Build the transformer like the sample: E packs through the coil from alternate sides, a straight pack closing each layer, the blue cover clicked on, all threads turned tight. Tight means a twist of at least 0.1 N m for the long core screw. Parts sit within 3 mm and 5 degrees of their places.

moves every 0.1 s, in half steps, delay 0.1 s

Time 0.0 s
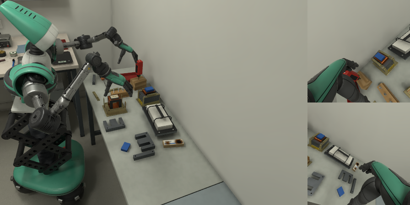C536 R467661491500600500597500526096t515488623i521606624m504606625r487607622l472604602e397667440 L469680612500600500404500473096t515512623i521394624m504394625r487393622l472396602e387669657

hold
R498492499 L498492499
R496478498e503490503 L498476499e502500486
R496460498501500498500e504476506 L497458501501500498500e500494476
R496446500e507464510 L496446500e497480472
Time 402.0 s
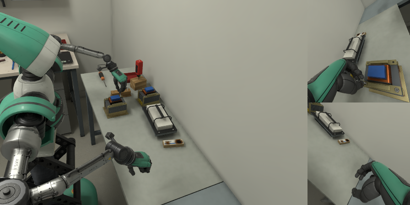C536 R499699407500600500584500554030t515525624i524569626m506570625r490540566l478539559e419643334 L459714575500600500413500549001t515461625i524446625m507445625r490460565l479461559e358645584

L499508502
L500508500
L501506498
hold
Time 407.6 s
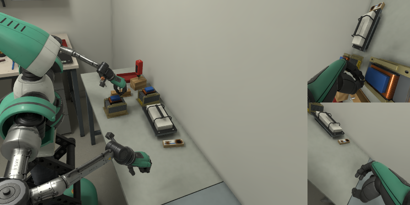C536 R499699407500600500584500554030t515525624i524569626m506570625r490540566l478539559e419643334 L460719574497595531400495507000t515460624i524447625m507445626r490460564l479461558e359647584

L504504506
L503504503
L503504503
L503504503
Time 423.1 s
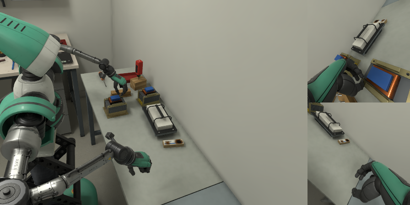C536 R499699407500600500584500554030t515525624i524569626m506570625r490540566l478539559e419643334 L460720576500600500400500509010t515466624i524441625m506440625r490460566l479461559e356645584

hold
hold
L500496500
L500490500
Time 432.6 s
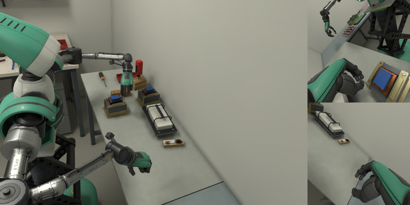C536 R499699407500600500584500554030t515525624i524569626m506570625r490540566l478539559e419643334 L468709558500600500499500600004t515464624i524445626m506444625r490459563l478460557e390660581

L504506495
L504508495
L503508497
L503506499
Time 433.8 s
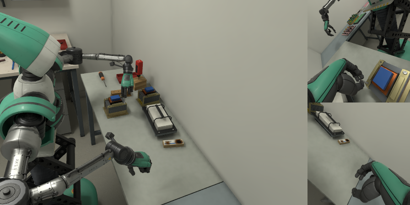C536 R499699407500600500584500554030t515525624i524569626m506570625r490540566l478539559e419643334 L469711559500600500499500600005t515464624i524445626m506444625r490459563l478460557e390660581

L500508500
Lt499497499i500502500
hold
Lt500498500
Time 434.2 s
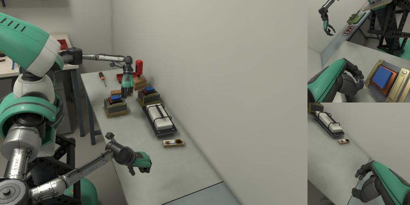C536 R499699407500600500584500554030t515525624i524569626m506570625r490540566l478539559e419643334 L469712559500600500499500600002t514462624i524446626m506444625r490459563l478460557e390660581

Lt501499500i500502499m500501500
Ri500501500
Rt515506500i500510501m500505502r500500501 Lt501499500m500501500
Rt539524493i502534497m500523504r500500517l501499507 Lm500501500
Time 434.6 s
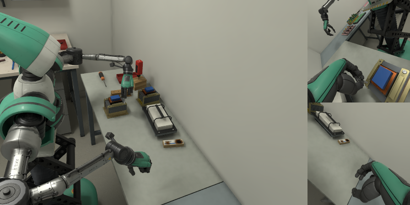C536 R499699407500600500584500554031t519526625i524572626m506571626r490540566l478539559e419643334 L469712559500600500499500600001t515462624i524448625m506445625r490459563l478460557e390660581

Rt549543477i503558484m499557496r497527548l497508531
Rt535557462i502555476m498570480r493579546l487542544
Rt502558456i500535478m498549479r493597514l479576522 Lt500498499
Rt489537471i500516485m499522485r496574483l484568497 Li500501500
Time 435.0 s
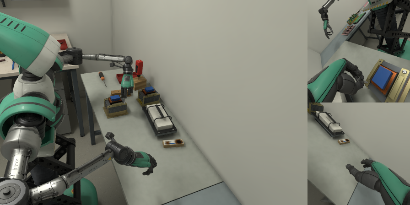C536 R499699407500600500584500554038t572586586i527636605m505643613r483612619l465580606e419643334 L469712559500600500499500600000t515461624i524448625m506445625r490459563l478460557e390660581

Rt492513490i500504496m500508492r500522488l493533488 Lm500501500
Rt498498502i496490510m499497501r500503497l499509493
Rt497485511i491459526m499463517r501475514l500496503
Rt487472513i491429526m500414505r504434510l507464512
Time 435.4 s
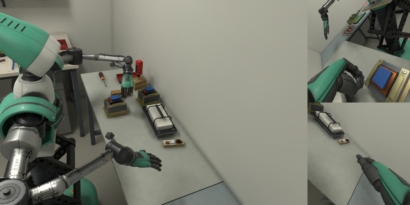C536 R499699407500600500584500554020t560596581i522626614m504636615r483631609l459614593e419643334 L469712559500600500499500600000t515461623i524448625m506446625r490459563l478460557e390660581

Rt475461507i496424512m502408469r506410476l516430494
Rt467461495i499453500m502440453r506433451l516434465
Rt476473492i500480497m502481467r503473454l505464458
Rt486484494i500495499l505492476
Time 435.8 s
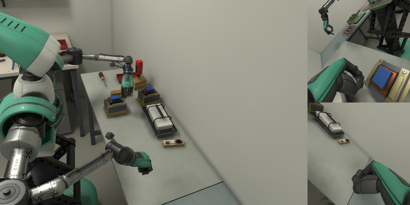C536 R499699407500600500584500554000t527551584i517554626m506544580r490540573l475538569e419643334 L469712559500600500499500600000t515461623i524448625m506446625r490459563l478460557e390660581

Rt495496495i500496499m500499494r500500493l504500494
R498500504t498498498i500498499m500500496l501501496
R494502522503504503500t499498499i500496499 Lt500500501
R486508544508508506500
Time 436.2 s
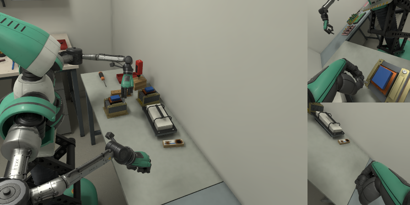C536 R499699409499600501585500553000t522546580i517550625m506544575r490540566l478539560e420643335 L469712559500600500499500600000t515461624i524448625m506446625r490459563l478460557e390660581

R480512572513512510500
R473516593517514512500 Lr500500501l501501501
R470518603518516513500 L500500500m500501500
R470518605520516514500
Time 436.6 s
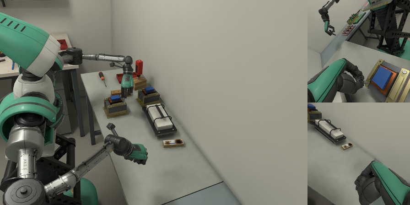C536 R493703427492599513590502544000t522544580i517548625m506544575r490540566l478539559e430646338 L469712559500600500499500600000t515462625i524448625m506446625r490459564l479461558e390660581

R470516605519518515500 Lr500500501
R470518603517518515500 Ll500500501
R470518603518516513500e568524549
R469518602518516513500
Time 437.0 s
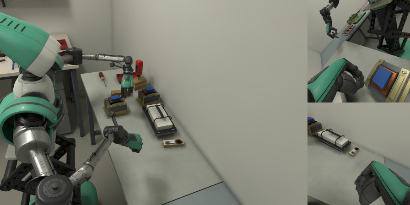C536 R486707453483594529594506533000t522544580i517548625m506544575r490540566l478539559e445652347 L469712559500600500499500600000t515462625i524448625m506446625r490459565l479461558e390660581

R470516603520518514500
R469520602519518515500
R469518602517518515500
R470518603518518513500e547542579
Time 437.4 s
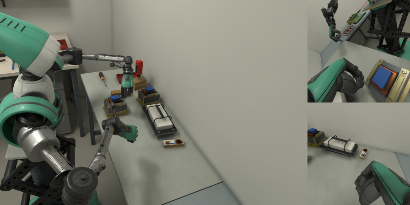C536 R479711476478587544597513521000t522544580i517548625m506544575r490540566l478539559e458660362 L469712559500600500499500600000t515462625i524448625m506446625r490459565l479461559e390660581

R470518605520518514500
R469518602520516514500
R469518602518516513500
R469518602518518513500e513550592
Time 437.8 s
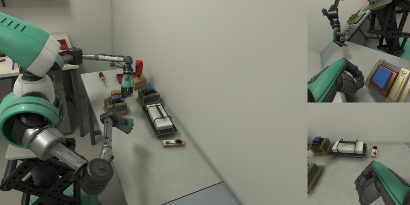C536 R474714496476579557597520513000t522544580i517548625m506544575r490540566l478539559e464671380 L469712559500600500499500600000t515462625i524448625m506446625r490459565l479461559e390660581

R468520604518518513500e506548593
R468520604518518513500e495548592
R469518602518518513500e487548591
R469518600518516513500e480546587
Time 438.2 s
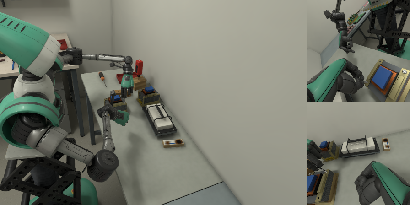C536 R466718522477566571596529503000t522544580i517548625m506544575r490540566l478539559e464681400 L469713559500600500499500600000t515462625i524448625m506446625r490459565l479461559e390660581

R473522589515512511500e477538580
R478522576510510507500e475528568
R482520558505506503500e479518554
R486520544e483512543
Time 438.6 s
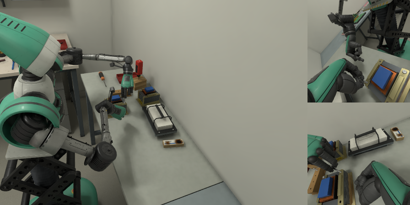C536 R462722537479561577594534500000t522544580i517548625m506544575r490540566l478539559e459687416 L469712559500600500499500600000t515462625i524448625m506446625r490459565l479461559e390660581

R490520537e485508537
R491518533e487506534
R493510521e493504521
Re497502505
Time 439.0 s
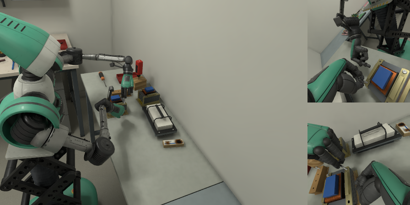C536 R460726544479561577594534499000t522544580i517548625m506544575r490540566l478539559e457689423 L469713559500600500499500600000t515462625i524448625m506446625r490459565l479461559e390660581

hold
R501498498502500501500
R501500498
hold
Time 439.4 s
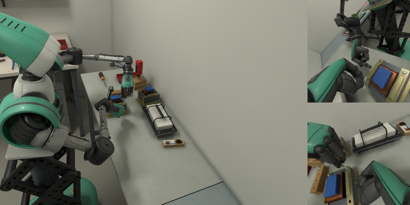C536 R460726544479560577594534500000t522544580i517548625m506544575r490540566l478539559e457689422 L469712559500600500499500600000t515462625i524448625m506446625r490459565l479461559e390660581

R500500500
hold
R501500503
R502500505
R505498509
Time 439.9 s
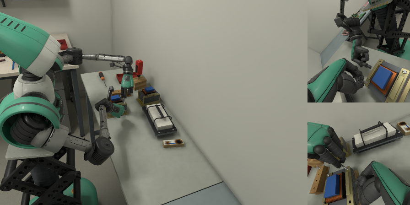C536 R460726544479560577594534500000t522544580i517548625m506544575r490540566l478539559e457689423 L469712559500600500499500600000t515462625i524448625m506446625r490459565l479461559e390660581

R504498511
R504498511
R501498512
R501500512
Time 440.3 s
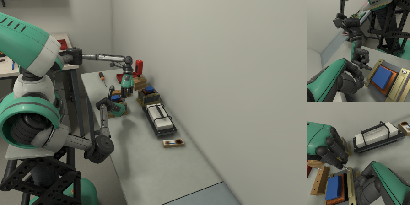C536 R461726547479560577594534500000t522544580i517548625m506544575r490540566l478539559e456689425 L469712559500600500499500600000t515462625i524448625m506446625r490459565l479461559e390660581

R500500509
R499498506
R498498504
R498500504
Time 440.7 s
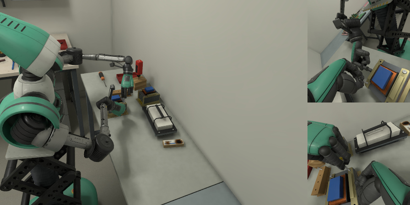C536 R461726548479560577594534500000t522544580i517548625m506544575r490540566l478539559e456689427 L469712559500600500499500600000t515462625i524448625m506446625r490459565l479461559e390660581

hold
hold
hold
R499500497 L501498498
R501498494 L503498495
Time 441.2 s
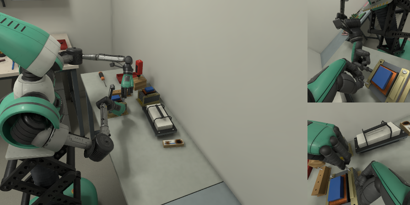C536 R461726548479560577594534500000t522544580i517548625m506544575r490540566l478539559e455689427 L469712559500600500499500600000t515461625i524448625m506446625r490459565l479461559e390660581

R503498493 L503498493
R505500494 L503500493
R503500495 L502502496
L501504498
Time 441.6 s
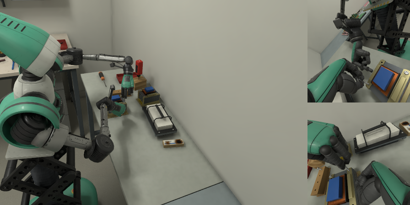C536 R462726547479560577594534500000t522544580i517548625m506544575r490540566l478539559e456689425 L470712558500600500499500600000t515461625i524448625m506446625r490459565l479461559e391661581

L498504499
L496504498
L497504501
L499504502
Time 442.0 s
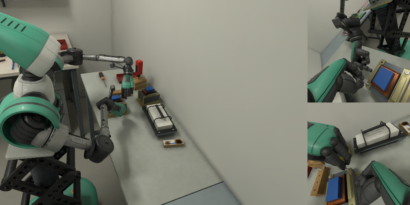C536 R462726547479560577594534500000t522544580i517548625m506544575r490540566l478539559e456689425 L469713557500600500499500600000t515461625i524448625m506446625r490459565l479461559e391661581

hold
hold
L500500500
hold
R501498498
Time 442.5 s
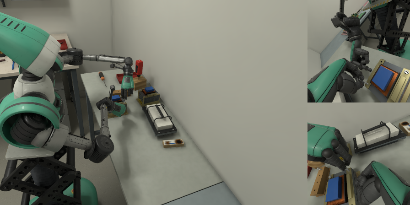C536 R462726547479560577594534500000t522544580i517548625m506544575r490540566l478539559e456689425 L469714558500600500499500600000t515461625i524448625m506446625r490459565l479461559e391661581

R505492485e510492487 L500502500
R508486468 L501504503
R509484460 L499504502
R509486460 L496504500i500497501m500499500
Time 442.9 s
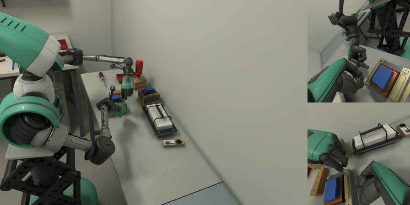C536 R463724541479560577594534500000t522544580i517548625m506544575r490540566l478539559e458688420 L469715558500600500499500600000t515461625i524448625m506446625r490459565l479461559e391661581

R511486461 L495506502i500498501
R510486465 L495506506i500498500
R506490478 L498504510
L499504511
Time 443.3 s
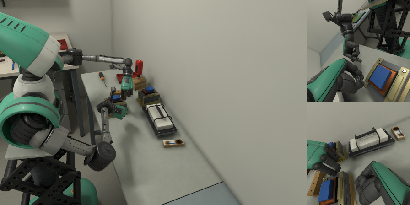C536 R465721534479560577594534500000t522544580i517548625m506544575r490540566l478539559e460687413 L468716559500600500499500600001t515461625i524446625m506445625r490459565l479461559e390662581

L497504505i500499500
L496506500
L498504495
L503504493
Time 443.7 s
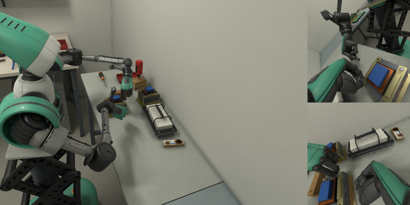C536 R465721535479560577594534500000t522544580i517548625m506544575r490540566l478539559e460687413 L468717560500600500499500600001t515461625i524445625m506445625r490459565l479461559e390662581

L506506492
L508506493
L503506495
L497504497
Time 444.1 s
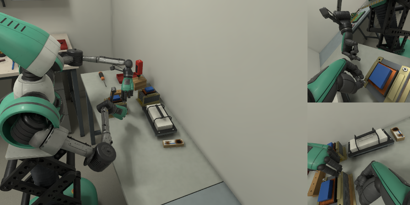C536 R465721535479560577594534500000t522544580i517548625m506544575r490540566l478539559e460687413 L469719558500600500499500600001t515461625i524445625m506445625r490459565l479461559e391663580

L495504502
L497504507t500501500m500499500r500500502l500500501
L498504508
L500502504r500500501
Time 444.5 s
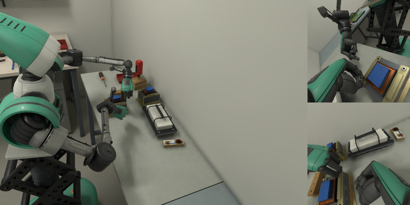C536 R465721535479560577594534500000t522544580i517548625m506544575r490540566l478539559e460687413 L469720559500600500499500600002t515462625i524445625m506445625r490460566l479461559e390663581

hold
hold
L499500502
R499500497 L498502504
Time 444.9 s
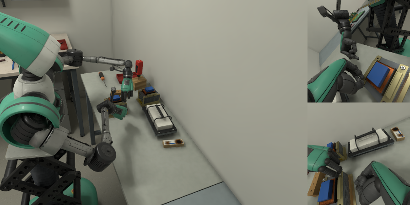C536 R465721535479560577594534500000t522544580i517548625m506544575r490540566l478539559e460687413 L469720560500600500499500600002t515462625i524445625m506444625r490460566l479461559e390663580

hold
L500502500
L500502496
L501500494
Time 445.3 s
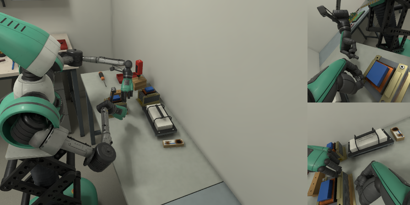C536 R465721534479560577594534500000t522544580i517548625m506544575r490540566l478539559e460688413 L469721560500600500499500600002t515462625i524445625m506444625r490460566l479461559e390663580

hold
hold
hold
Lt500503500i500496500m500497500
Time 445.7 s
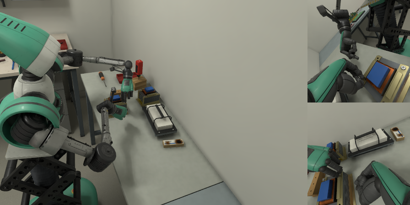C536 R465721534479560577594534500000t522544580i517548625m506544575r490540566l478539559e460688413 L469720559500600500499500600002t515462625i524445625m506444625r490460566l479461559e390663580

hold
hold
hold
L503500499
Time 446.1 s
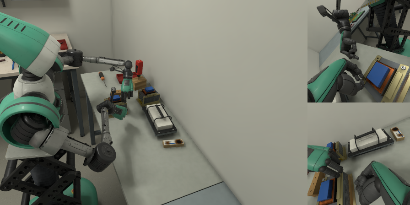C536 R465721534479560577594534500000t522544580i517548625m506544575r490540566l478539559e460688413 L469720559500600500499500600009t515465625i524441625m506441625r490460566l479461559e390663580

L508500502
L505500504
L497498507
L491498505
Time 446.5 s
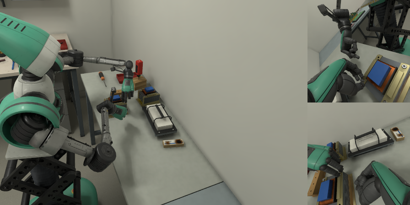C536 R465721534479560577594534500000t522544580i517548625m506544575r490540566l478539559e460688413 L469720560500600500499500600009t515465625i524441625m506441626r490460566l479461559e391663580

L487500499
L491500491
L499500488
L504500491
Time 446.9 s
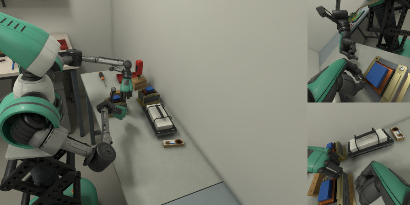C536 R465721534479560577594534500000t522544580i517548625m506544575r490540566l478539559e460688413 L468720558500600500499500600009t515465625i524441625m506441626r490460566l479461559e390663581

L510500493
L509498500
L502498505
L497500507
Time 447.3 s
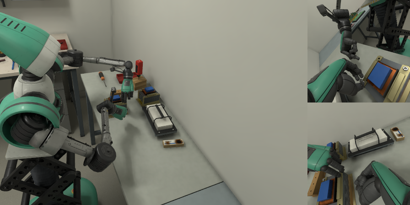C536 R465721534479560577594534500000t522544580i517548625m506544575r490540566l478539559e460688413 L469720559500600500499500600009t515465625i524441625m506441626r490460566l479461559e391663580

hold
hold
hold
Lt500505500i500495500m500495500
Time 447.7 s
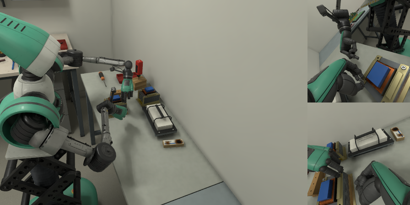C536 R465721534479560577594534500000t522544580i517548625m506544575r490540566l478539559e460688413 L469721559500600500499500600009t515465625i524441625m506441626r490460566l479461559e391663580

hold
hold
hold
hold
hold
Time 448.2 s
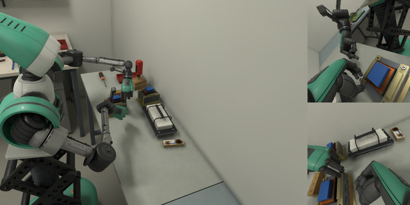C536 R465721534479560577594534500000t522544580i517548625m506544575r490540566l478539559e460688413 L469721559500600500499500600019t515470625i524436625m506436626r490460566l479461559e391663580

L500494500
L500488500
L500488500
hold
hold
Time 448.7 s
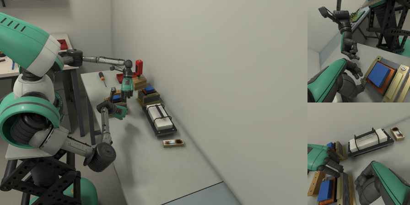C536 R465721534479560577594534500000t522544580i517548625m506544575r490540566l478539559e460688413 L469719559500600500499500600019t515470625i524436625m506436626r490460566l479461559e390663580

L500498500
hold
L498488499
L498468499
L500462500
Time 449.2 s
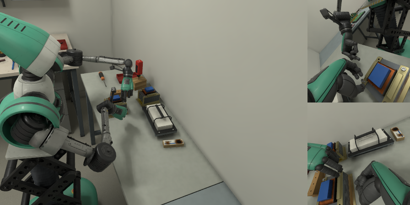C536 R465721534479560577594534500000t522544580i517548625m506544575r490540566l478539559e460688413 L469716559500600500499500600019t515470625i524436625m506436626r490460566l479461559e390662581

hold
hold
hold
hold
L498512499t500497499m500501499
